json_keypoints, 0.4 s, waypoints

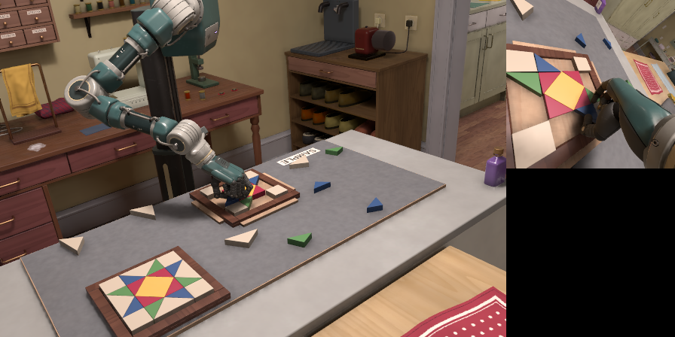R 257 -413 37, 0 1 -100, 100 6 0, 15, tips 17 25 107, 17 67 108, 7 44 70, -10 40 62, -22 40 56. Base. Camera 631 -1502 664, -25 87 -42, 97 23 -9
{"arm": {"points": [256.4, -413.4, 157.3, 239.3, -413.8, 37.2, 274.4, -411.8, 37.3], "thumb": [17.2, 25.2, 106.5], "index": [17.2, 66.9, 108.4], "middle": [6.7, 43.6, 69.6], "ring": [-10.2, 40.5, 61.7], "little": [-21.8, 40.0, 55.8]}, "base": [0.0, 0.0, 0.000]}

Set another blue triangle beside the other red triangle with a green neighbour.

{"arm": {"points": [256.7, -413.3, 152.1, 241.2, -413.6, 32.0, 273.3, -411.8, 32.2], "thumb": [17.1, 26.2, 105.7], "index": [17.7, 63.5, 107.3], "middle": [6.6, 43.6, 69.5], "ring": [-10.2, 40.5, 61.5], "little": [-21.4, 39.7, 56.1]}}
